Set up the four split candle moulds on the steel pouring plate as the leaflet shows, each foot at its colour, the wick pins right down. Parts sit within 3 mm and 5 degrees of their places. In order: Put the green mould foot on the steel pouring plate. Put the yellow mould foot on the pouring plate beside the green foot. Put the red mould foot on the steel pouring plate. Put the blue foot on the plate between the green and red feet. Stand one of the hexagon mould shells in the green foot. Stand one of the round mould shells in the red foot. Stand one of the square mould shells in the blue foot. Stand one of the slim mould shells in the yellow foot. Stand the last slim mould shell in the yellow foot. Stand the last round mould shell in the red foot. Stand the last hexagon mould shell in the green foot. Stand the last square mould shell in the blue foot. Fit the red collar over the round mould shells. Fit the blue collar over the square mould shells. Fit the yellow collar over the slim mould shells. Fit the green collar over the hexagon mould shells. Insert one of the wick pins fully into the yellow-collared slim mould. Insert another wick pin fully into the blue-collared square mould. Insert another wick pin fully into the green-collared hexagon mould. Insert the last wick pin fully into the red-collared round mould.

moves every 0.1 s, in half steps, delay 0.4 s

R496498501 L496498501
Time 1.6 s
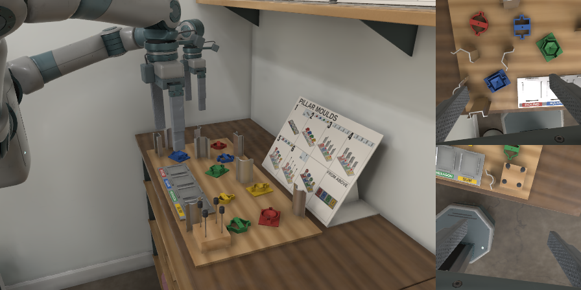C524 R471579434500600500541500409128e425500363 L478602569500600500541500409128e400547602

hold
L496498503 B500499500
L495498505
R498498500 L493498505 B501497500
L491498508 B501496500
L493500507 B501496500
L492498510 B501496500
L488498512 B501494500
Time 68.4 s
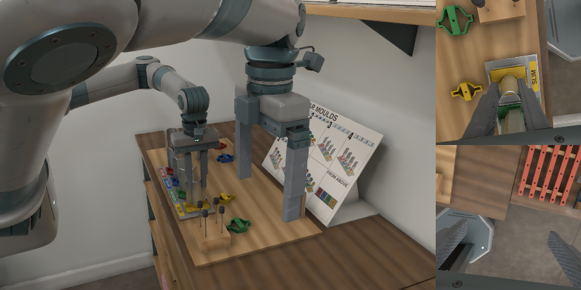C524 R517579371500600500541500409128e471500300 L482638478499600500405499468044e438566550

L498476498
L499450496500498498500
L521436494500484498500
L548442493500466500500
L582460491500444500500
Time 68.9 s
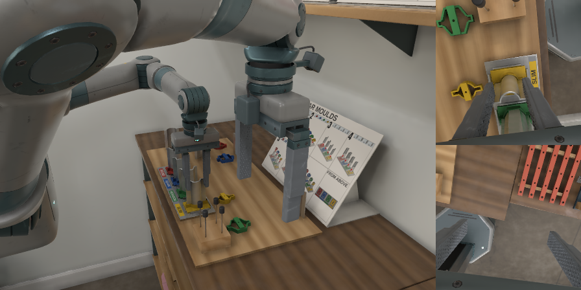C524 R517579371500600500541500409128e471500300 L482636478499600501405499467045e438565550

L608476489500428500500
L624492488500418498500e558490437
L630500487500414498500
L630504489502414498500
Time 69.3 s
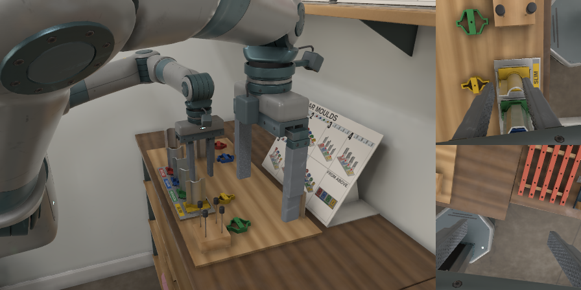C524 R516579371500600500541500409128e471500300 L492627477499600500416499446045e441560546

L628508487502414498500
L628510487502412498500
L628512489501412496500
L624514490501416496500e558512392
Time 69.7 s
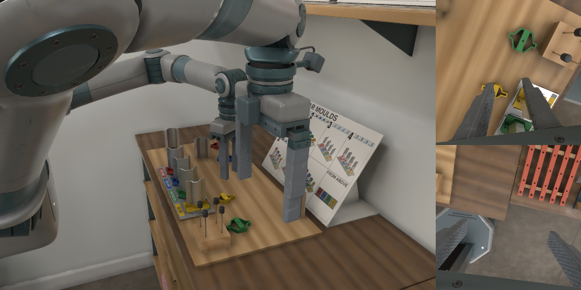C524 R517579371500600500541500409128e471501300 L516627474498600500454499411045e452559534

L618516491501422496500
L604518491501432496500
L584520493503442495500
L556518496503460495500
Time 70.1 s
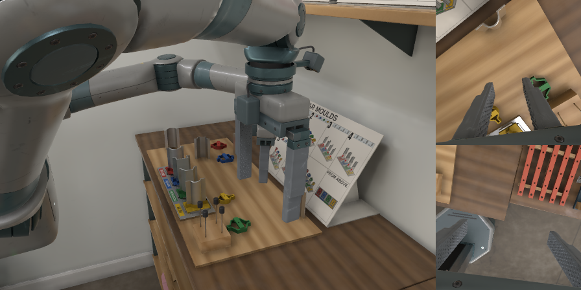C524 R517579371500600500541500409128e471500300 L536629472498600499500499400045e463561516

L528510499501478496500
hold
hold
hold
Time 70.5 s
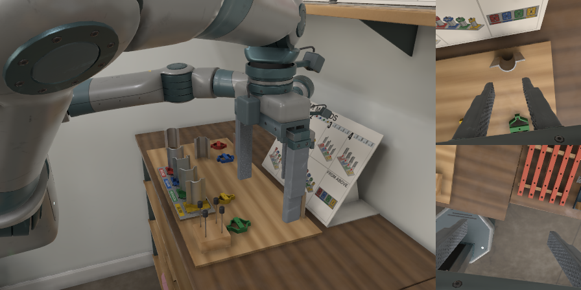C524 R517579371500600500541500409128e471500300 L552632471499600500536500407045e471564496

hold
hold
hold
hold
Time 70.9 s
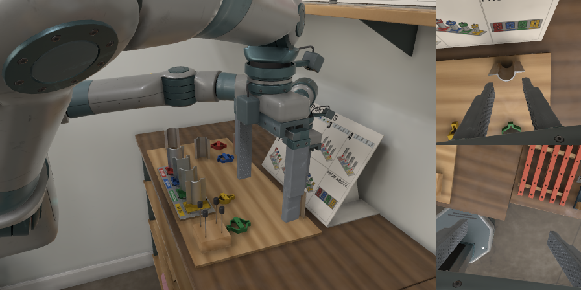C524 R516579371500600500541500409128e471500300 L554633471500600500540500408045e471565495

hold
L494522503500502500500
L496542503500504500500
L499550504
L501538504500502500500
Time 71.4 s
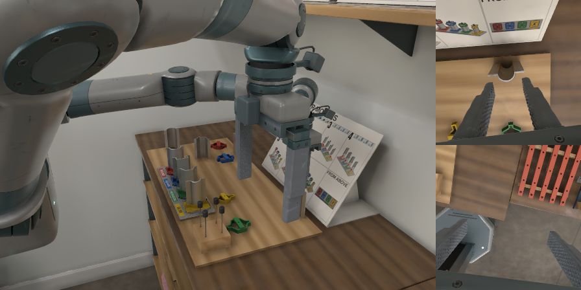C524 R517579371500600500541500409128e471500300 L554633471500600500540500408045e471565495

L500520502
hold
L496500501
hold
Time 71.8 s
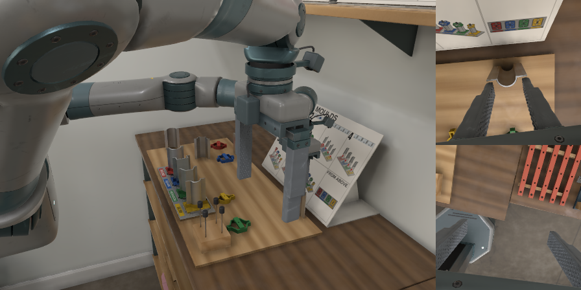C524 R517579371500600500541500409128e471500300 L554641471500600500538500407045e472569494

hold
L496498501500500500477
hold
hold
hold
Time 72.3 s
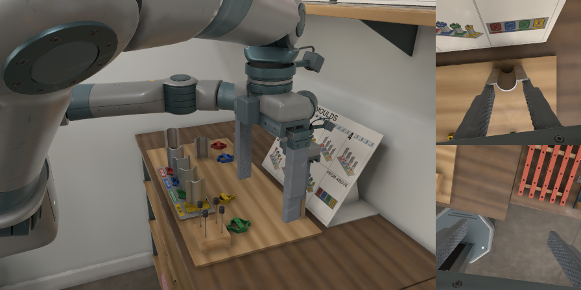C524 R517579371500600500541500409128e471500300 L555641471500600500538500407045e472570494

L494494501500502500500
L488472502500506500500
L476446504500512500500
L453432511500526498500e480456569
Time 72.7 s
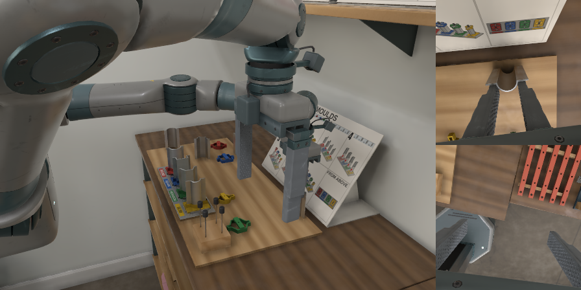C524 R517579371500600500541500409128e471500300 L555642471500600500538500407030e472570493

L426430518500540500500e465448596
L403436524500554500500
L391438526498564502500
L385442525498568502500
